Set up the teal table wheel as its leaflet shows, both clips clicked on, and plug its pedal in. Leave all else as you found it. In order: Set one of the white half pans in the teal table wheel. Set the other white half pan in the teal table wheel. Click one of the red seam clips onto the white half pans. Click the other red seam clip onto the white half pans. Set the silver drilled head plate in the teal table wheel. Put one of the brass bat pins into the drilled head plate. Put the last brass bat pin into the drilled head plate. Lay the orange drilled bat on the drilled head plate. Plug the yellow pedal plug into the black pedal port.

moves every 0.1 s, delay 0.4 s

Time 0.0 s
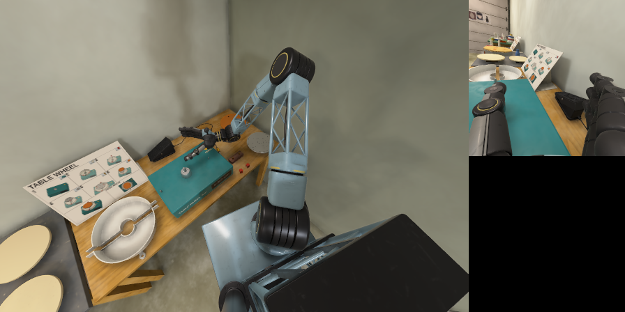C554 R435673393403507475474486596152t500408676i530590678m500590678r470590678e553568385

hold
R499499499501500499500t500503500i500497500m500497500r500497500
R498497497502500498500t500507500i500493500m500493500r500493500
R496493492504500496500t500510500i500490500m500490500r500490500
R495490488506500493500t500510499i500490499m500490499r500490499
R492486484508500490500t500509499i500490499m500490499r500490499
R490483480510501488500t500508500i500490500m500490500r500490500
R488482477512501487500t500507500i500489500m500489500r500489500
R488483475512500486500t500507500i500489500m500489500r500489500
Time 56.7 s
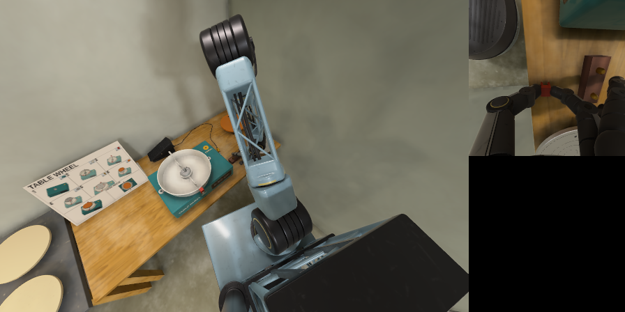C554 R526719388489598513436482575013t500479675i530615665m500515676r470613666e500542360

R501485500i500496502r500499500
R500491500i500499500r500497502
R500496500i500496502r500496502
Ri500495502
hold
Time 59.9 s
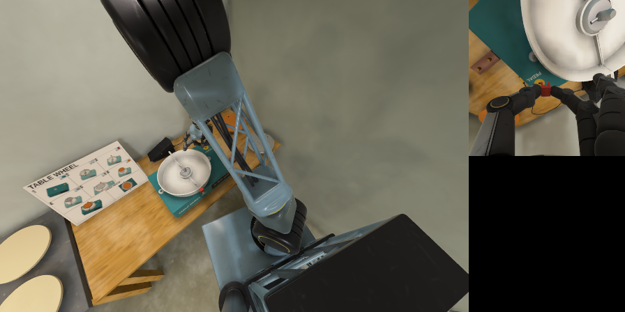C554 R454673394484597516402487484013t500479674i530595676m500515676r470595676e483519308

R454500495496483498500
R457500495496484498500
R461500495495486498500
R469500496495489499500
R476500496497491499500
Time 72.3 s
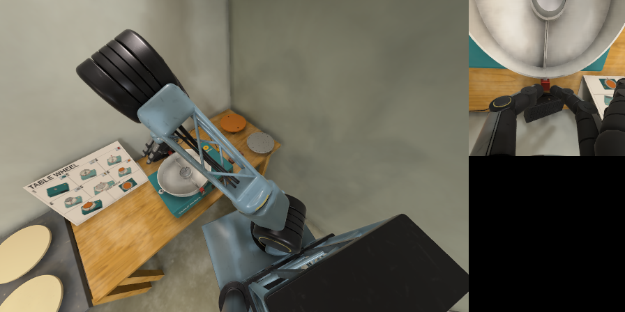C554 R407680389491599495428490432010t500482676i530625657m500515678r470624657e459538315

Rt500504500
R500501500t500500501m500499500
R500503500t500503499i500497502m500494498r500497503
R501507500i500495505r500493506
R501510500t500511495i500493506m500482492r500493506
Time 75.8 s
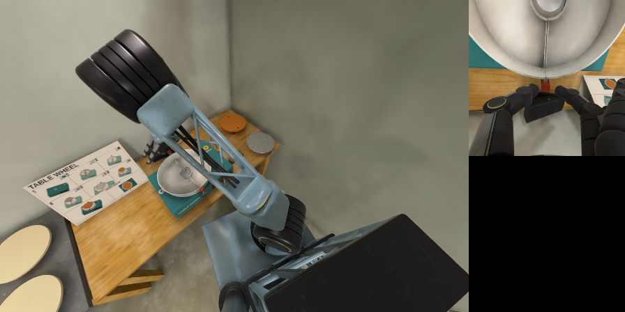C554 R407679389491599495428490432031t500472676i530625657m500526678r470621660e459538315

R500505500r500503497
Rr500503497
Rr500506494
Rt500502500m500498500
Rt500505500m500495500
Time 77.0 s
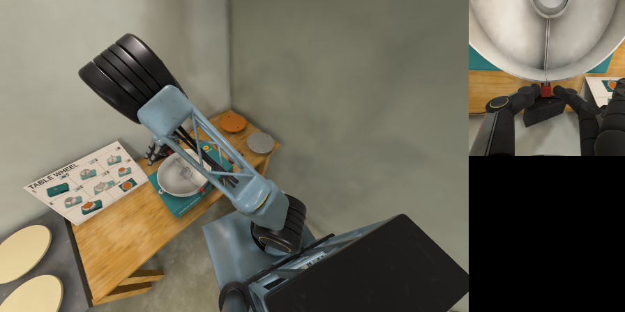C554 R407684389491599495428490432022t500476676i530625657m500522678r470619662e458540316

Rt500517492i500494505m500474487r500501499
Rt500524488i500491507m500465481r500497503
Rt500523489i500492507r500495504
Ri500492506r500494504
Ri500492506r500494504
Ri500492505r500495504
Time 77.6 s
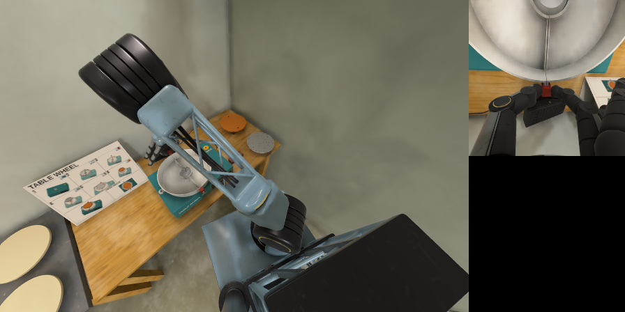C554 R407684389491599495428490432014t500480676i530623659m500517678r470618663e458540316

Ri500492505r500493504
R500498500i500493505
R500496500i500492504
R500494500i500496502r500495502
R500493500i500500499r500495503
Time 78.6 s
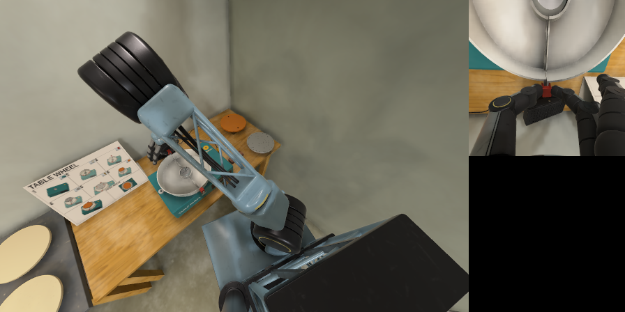C554 R407682389491599495428490432012t500481675i530602673m500517677r470601674e458539315

hold
hold
R500501501
R500502501
R500504500
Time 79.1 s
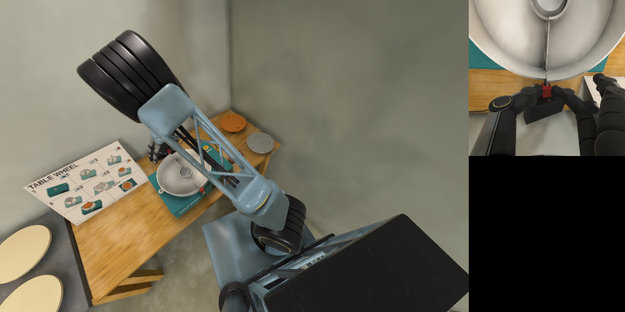C554 R407681389491599495428490431012t500481675i530594676m500517677r470596676e459539315

R500505500
R500504500
R500502500
hold
hold
hold
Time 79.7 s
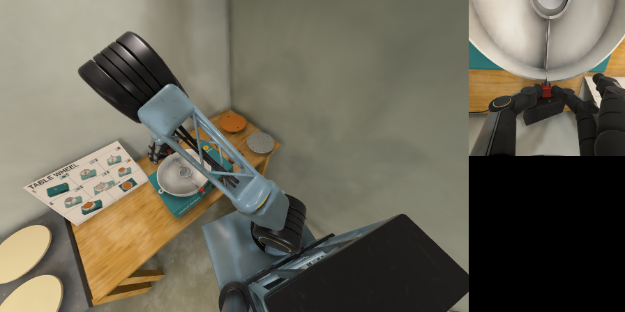C554 R407682389491599495428490432012t500481675i530594676m500517677r470596676e458539316

R501501499t500511496m500482493
Rt500501500m500499500
Rt500499500m500501500
R500500500
Rt500500499m500500499
Rt500500499m500500499
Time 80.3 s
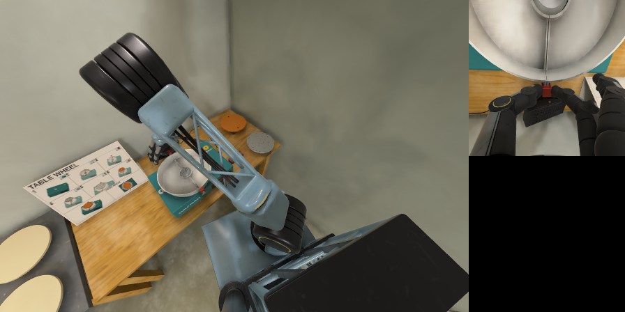C554 R407683389491599495428490432013t500481675i530594676m500517678r470596676e458540316

Rt500496500i500502499m500505500r500502499
R500499500t500493500i500515492m500507500r500515492
R500497500t500493500i500517491r500517490
R500494500t500496500i500517490r500516490
R500488500i500515490m500501500r500513491e501497494
R500484500i500513490r500512490
R500483500i500510492r500509492
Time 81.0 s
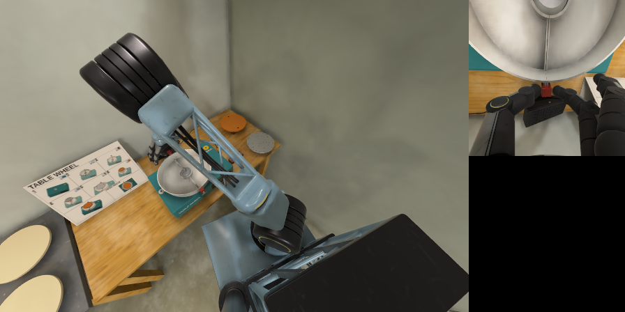C554 R407684389491599495428490432023t500476676i530598675m500522678r470600675e458540316

R501484501r500506495
R501489500
R500493500
Ri500501499
hold
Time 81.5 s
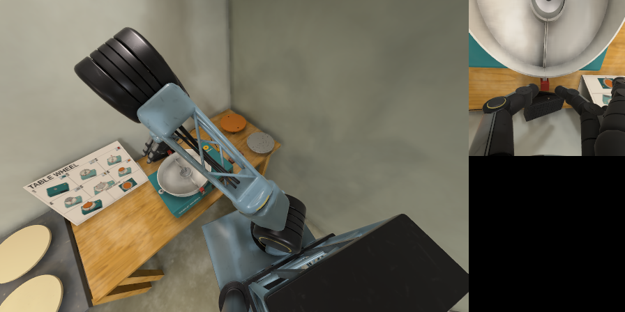C554 R407677389490599495428490432031t500472676i530622659m500526678r470621660e460537314

hold
Rt500504501i500495504m500499501r500495504
Rt500523502i500472520m500495503r500476518
Rt500547497i500430533m500491508r500431532
Rt500566484i500404528m500488510r500404528
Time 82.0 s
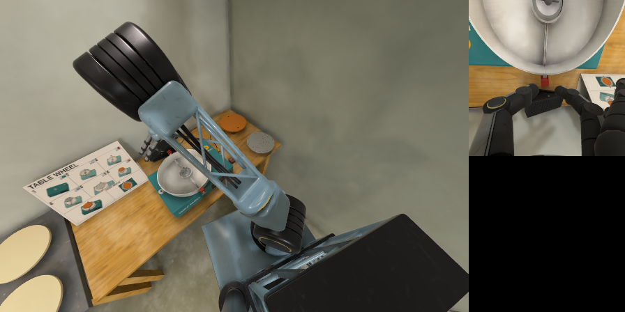C554 R407674389491599495428490432031t500472676i530624657m500526678r470625657e461536313

Rt500557480i500413514m500489507r500411515
Rt500538483r500451501
Rt500525485r500481498
Rt500513491i500490497m500485499r500494498
Rt500507494i500492491m500471489r500496492
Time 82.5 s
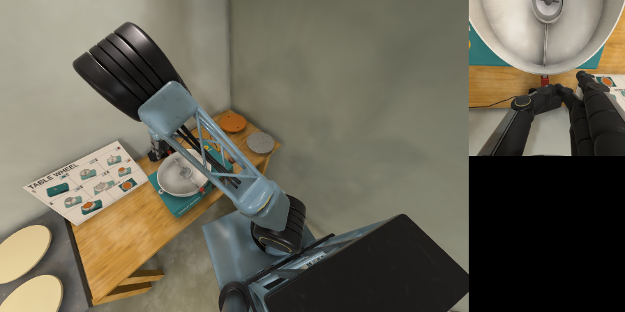C554 R407674389491599495428490432000t500514676i530550691m500528689r470546691e461536313

Rt500493498i500492472m500471469r500497472
Rt500485498i500500452m500479449r500505452
Rt500481499i500510453m500484448r500511457
Rt500473506i500512475m500482458
Rt500485503i500508493m500489476
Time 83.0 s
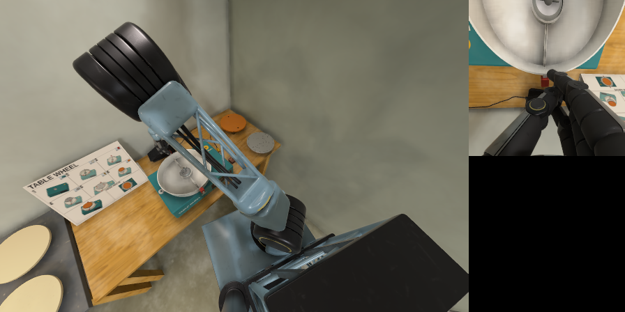C554 R407674389491599495428490432000t500520676i530506684m500533689r470504684e461536313

Rt500492501i500505497m500499493r500504496
Rm500499497r500502496
R502500500t500499501m500498498
R505500500500502500500t500500501i500501499r500501498
R512501501501507500500t500501501
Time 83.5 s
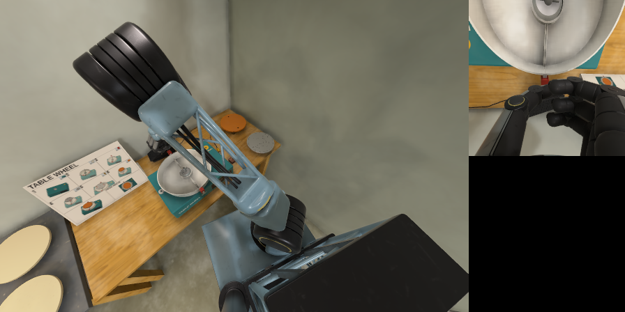C554 R407674389491599495428490432000t500499674i530512636m500518636r470512637e461536313

R520501502503512500500m500499499
R525501503504515500500m500499499
R528502502504517501500t500501501e506491488
R530503503504518501500m500499500e505492487
R531503503505518500500t500501501m500499500
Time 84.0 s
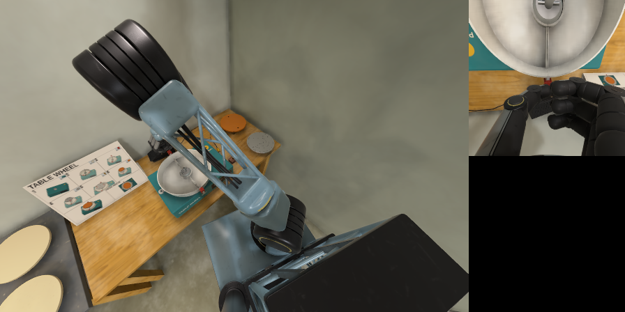C554 R411674389490599497423490437000t500498675i530514633m500516633r470514633e462535312

R530502503505517500500
R530502503504517500500t500501500
R530503503504518500500
R530503503504518500500
R530502503505518500500e498498489
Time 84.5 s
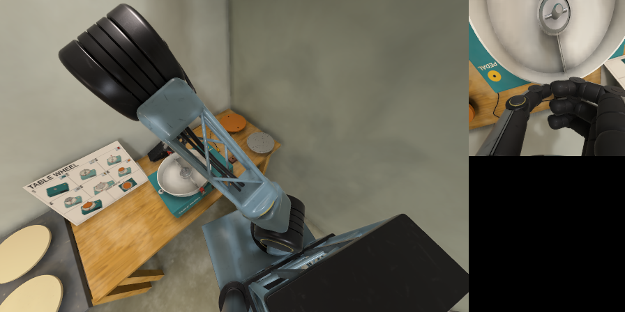C554 R426675391490599508407493464000t500499676i530514633m500515633r470514632e465530307

R530503503505518500500e496499488
R530503503504518500500e496500490
R529503503504518500500
R530503503504517500500
R529503502505517500500
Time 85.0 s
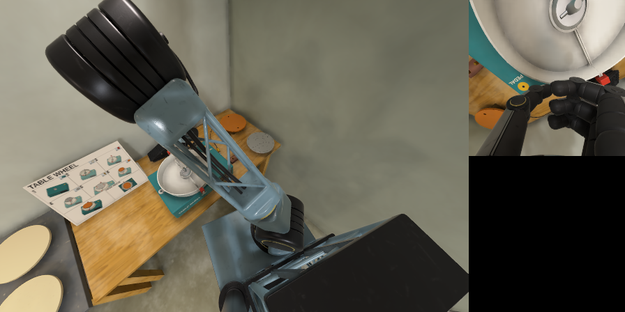C554 R443677393493598518400493496000t500500676i530514633m500515633r470514632e468527302

R530503504505518500500
R529503503504518500500
R529503503504518500500e487508492
R530503503504518500500e485509492
R529503503505518500500
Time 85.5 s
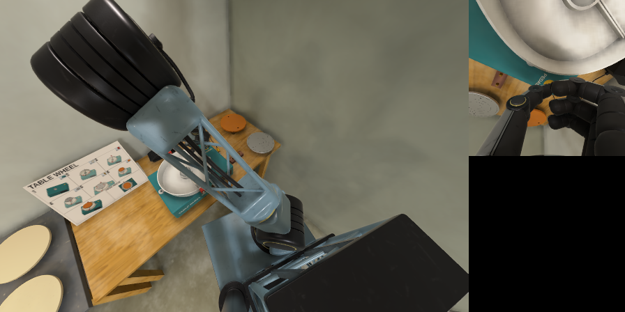C554 R459679395499596527405491529000t500500676i530514633m500515633r470514632e466527298

R529503504505517500500
R530505503505517501500
R529506504505517502500
R529508503506517503500
R528509503507516504500
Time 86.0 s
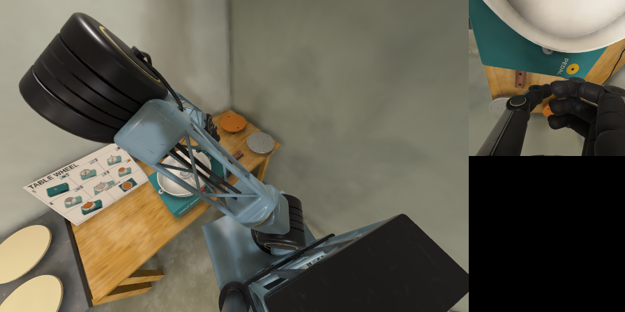C554 R475680397509594533420487558000t500500676i530514633m500515633r470514632e461530295

R524509502506514504500e513495519
R517507502504510503500e512495516
R511506500503507502500e517493517
R511505501503506502500e524489521
R512505501503505503500e530488524
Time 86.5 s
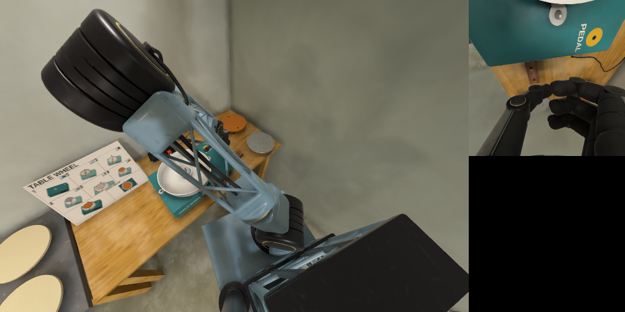C554 R491684399515591540442475578000t500500676i530514633m500515633r470514632e463530301

R510505501503505503500e534488525
R511505500503506503500e533490525
R512505501504507502500e531492525
R512505502504507503500e526495522
R511505501503506503500e519498518
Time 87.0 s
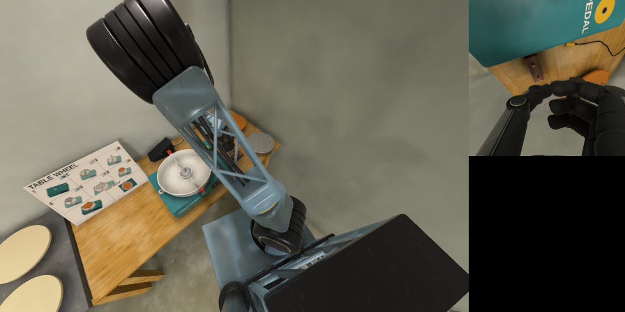C554 R497688399516589543454468583000t500500676i530514633m500515633r470514632e474526312

R515507501504508504500e517501520
R522511502507512505500e515505525
R525513503508514506500e516508529
R526514503508515507500e518510531
R526513503509515507500
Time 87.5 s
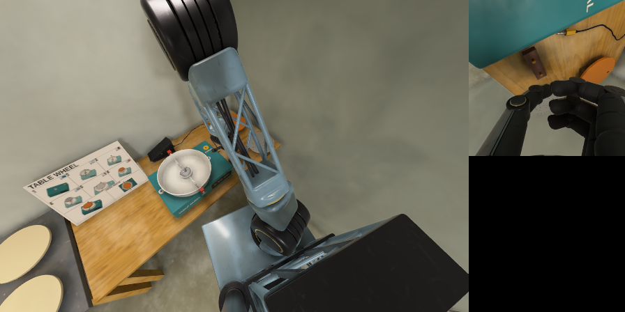C554 R503690400517586547466460585000t500500676i530514633m500515633r470514632e487523324

R527514502509515507500
R527513502508515507500
R527513503508515506500
R526513503508515506500
R524513502508514506500
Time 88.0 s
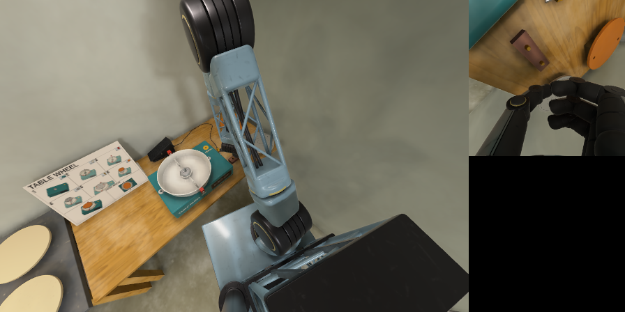C554 R517697401521581555495445583000t500500676i530514633m500515633r470514632e496527339

R521510502507512505500
R517508502505509504500
R512506501503506502500
R507504501502504501500
R503502500502502501500
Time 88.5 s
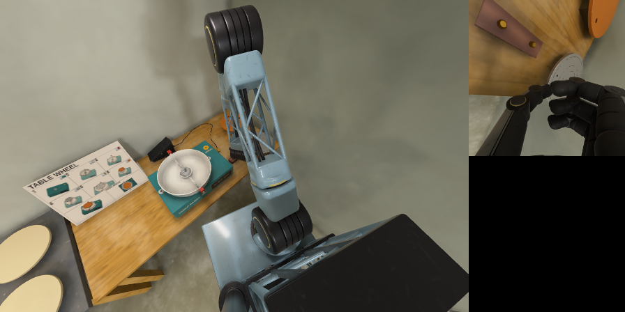C554 R531704403528575560524434572000t500500676i530514633m500515633r470514632e503536354

R502500500
hold
hold
R499500500
R500503501
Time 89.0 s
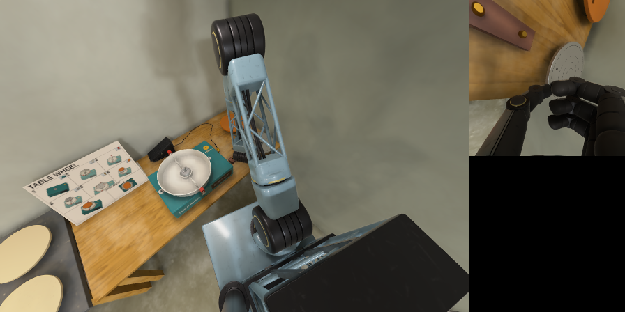C554 R536706404530573561533432565000t500500676i530514633m500515633r470514632e506541360

R500507501500501500500
R501513501
R502517502
R502520503501500499500
R502522503
R502520504
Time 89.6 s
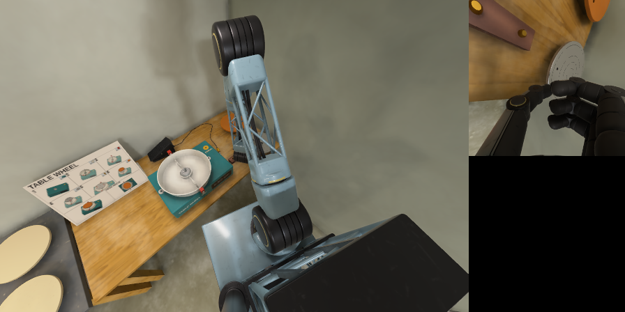C554 R536708404531573561533432565000t500500676i530514633m500515633r470514632e505542362

R504516505501500500500
R506509508502500500500
R506504511502500499500
R507501513
R506500513502500499500
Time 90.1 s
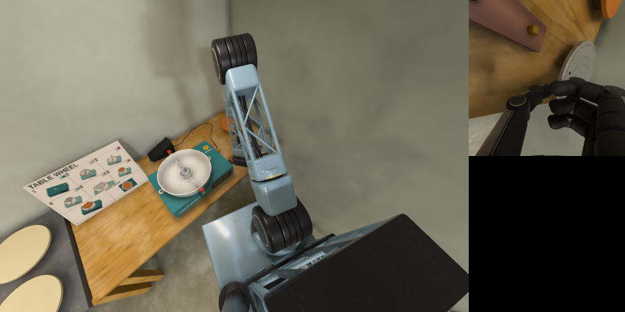C554 R537718405532572561532431565000t500500676i530514633m500515633r470514632e503554371

R506500513
R506500512502500499500
R506500511503500498500
R506500510504500498500
R505500510505500498500
